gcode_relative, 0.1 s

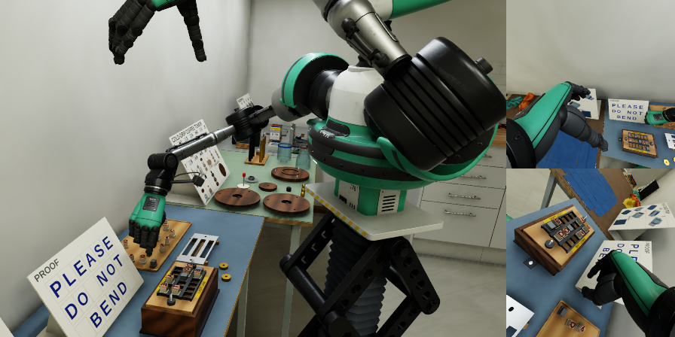R 450 -208 106, 8 -13 -99, 37 93 -9, 10, tips 15 29 124, 15 65 126, 6 43 74, -10 40 66, -22 39 60. L 453 83 595, 0 -35 -94, -100 0 0, 96, tips 15 12 123, 21 -106 124, 4 -106 125, -13 -107 122, -28 -104 102. Base. Camera 524 677 611, -34 -89 -31, -94 34 6

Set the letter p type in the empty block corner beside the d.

T1 G91 G1 X4.8 Y-15.3 Z-5.5 A0.4 B-0.9 C-7.3 S9.6
